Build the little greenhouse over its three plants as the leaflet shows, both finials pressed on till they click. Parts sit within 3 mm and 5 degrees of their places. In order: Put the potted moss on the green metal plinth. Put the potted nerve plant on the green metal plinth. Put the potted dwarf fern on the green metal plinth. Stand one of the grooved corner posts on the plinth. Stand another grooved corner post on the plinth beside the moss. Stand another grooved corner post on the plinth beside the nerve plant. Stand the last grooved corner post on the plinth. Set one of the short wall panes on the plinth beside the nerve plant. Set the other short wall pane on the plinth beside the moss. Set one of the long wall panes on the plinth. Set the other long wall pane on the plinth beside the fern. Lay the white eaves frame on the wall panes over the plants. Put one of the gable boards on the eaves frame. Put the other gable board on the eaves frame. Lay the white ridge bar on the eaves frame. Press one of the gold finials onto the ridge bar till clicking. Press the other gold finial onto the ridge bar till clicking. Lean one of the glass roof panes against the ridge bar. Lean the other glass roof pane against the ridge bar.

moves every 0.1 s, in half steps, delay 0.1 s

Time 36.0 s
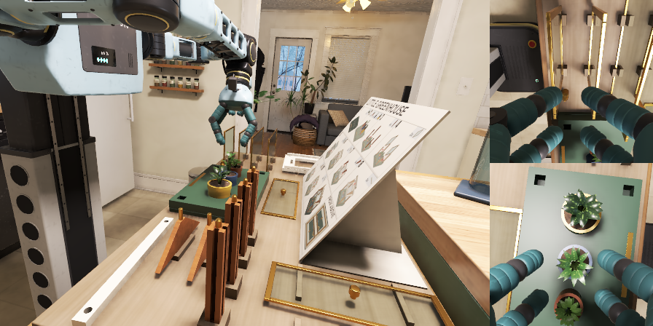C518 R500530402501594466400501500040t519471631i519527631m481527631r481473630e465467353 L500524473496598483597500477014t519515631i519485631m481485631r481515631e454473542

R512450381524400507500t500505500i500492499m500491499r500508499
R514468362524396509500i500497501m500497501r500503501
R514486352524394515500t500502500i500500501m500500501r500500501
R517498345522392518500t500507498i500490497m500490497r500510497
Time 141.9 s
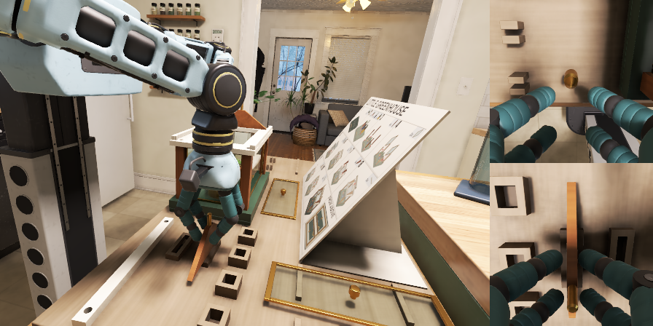C518 R494557340500600499403500523010t519486631i519513631m481514631r481486631e432475305 L487554452500600500476500403024t519520631i519480631m481480631r481520631e477477525

Rt500505500i500494500m500495500r500505500
Rt500503500i500499499m500495500
Rt500501499i500496498m500498499r500501499
R498500500t500510495i500482491m500485493r500515493
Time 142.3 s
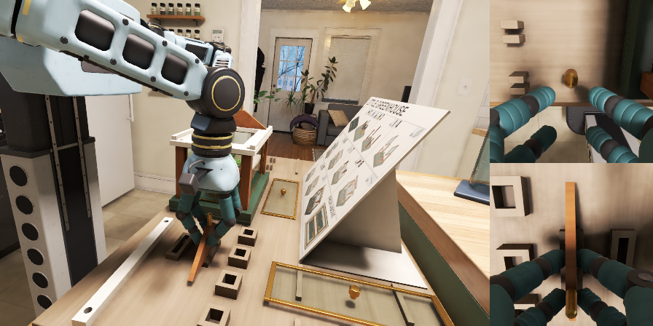C518 R494558340500600499403500523005t519489632i519511632m481511632r481489631e432476305 L487554452500600500476500403024t519520631i519480631m481480631r481520631e477477525

Rt500519489i500469481m500472483r500528483
Rt500525485i500463473m500465475r500536475
R498494500500502500500
R498474500500508500500r500534476
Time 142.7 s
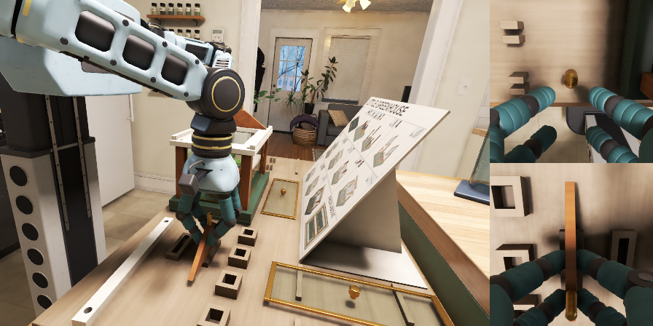C518 R494558340500600499403500523001t519491630i519508631m481509630r481491630e432476305 L487554452500600500476500403024t519520631i519480631m481480631r481520631e477477525

R498450502500518500500
R497416507500544500500
R495392513500572502500e491460496
R492370522500594502500e491450498
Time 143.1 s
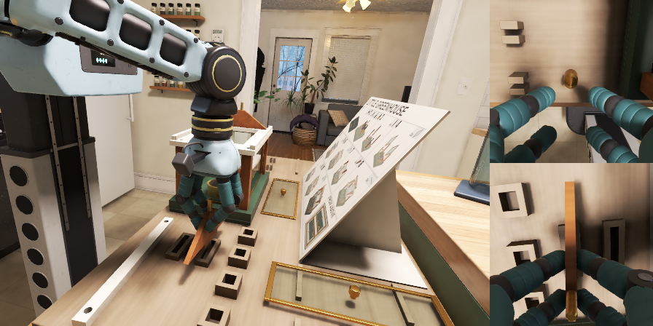C518 R494547341500600500409500542001t519491630i519508631m481509630r481491630e430472304 L487554452500600500476500403024t519520631i519480631m481480631r481520631e477477525

R490360533502606502500e496446503
R490362549502610502500
R490370568502612502500
R490392588502608502500
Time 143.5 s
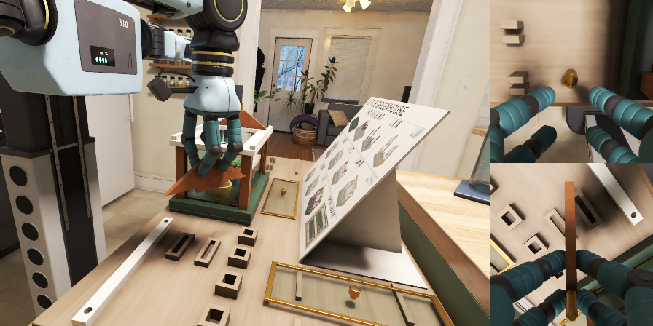C518 R493525348500600501448500586001t519491630i519509631m481509630r481491630e429464304 L487554452500600500476500403024t519520631i519480631m481480631r481520631e477477525

R493416604502604502500
R494446616502594502500
R496472619502584502500
R495496605502568502500e555476550
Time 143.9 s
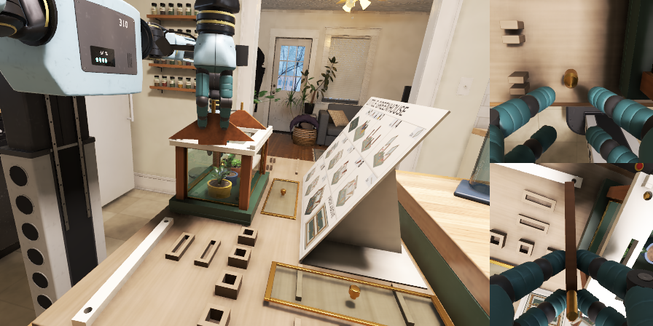C518 R492515362501600501494499600001t519491630i519509631m481509630r481491630e435459309 L487554452500600500476500403024t519520631i519480631m481480631r481520631e477477525

R497512582502552502500
R496514550502532500500
Rt500523487i500464474
hold
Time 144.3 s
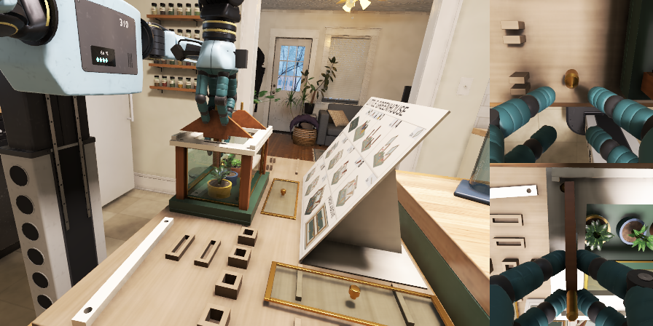C518 R492516375500600501523499597001t519491630i519509631m481509630r481491630e443456316 L487554452500600500476500403024t519520631i519480631m481480631r481520631e477476525

R496500503
hold
hold
R498500500
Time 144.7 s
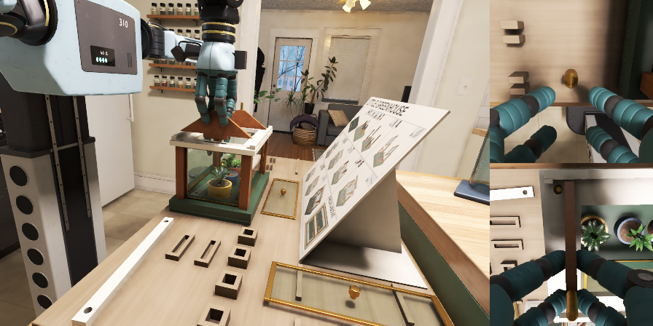C518 R492516376501600502523498597001t519491630i519508631m481509630r481491630e443456316 L487554452500600500476500403024t519520631i519480631m481480631r481520631e477476525

R498502500
R498510500
R496518501
R496522499
R498520498502500500500
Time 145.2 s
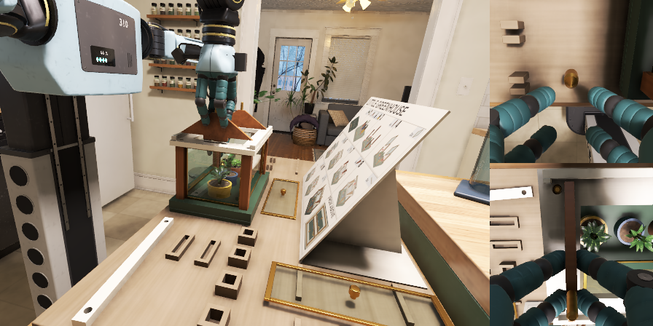C518 R492518376501600502523498597001t519491630i519508631m481509630r481491630e443457316 L487554452500600500476500403024t519520631i519480631m481480631r481520631e477476525

R498516498
hold
hold
hold
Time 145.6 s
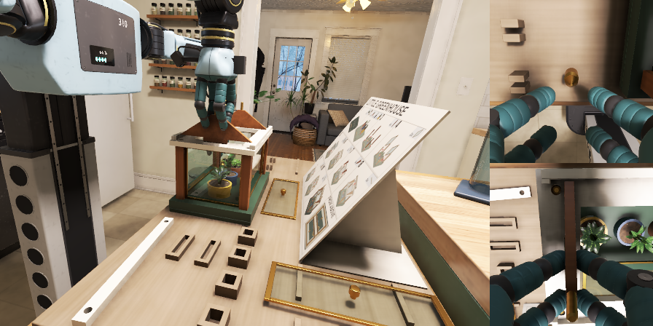C518 R492518376501600503523497597001t519491630i519508631m481509630r481491630e443457315 L486554452500600500476500403024t519520631i519480631m481480631r481520631e477476525

R498508498
R498500498
R498494498
R498488498
hold
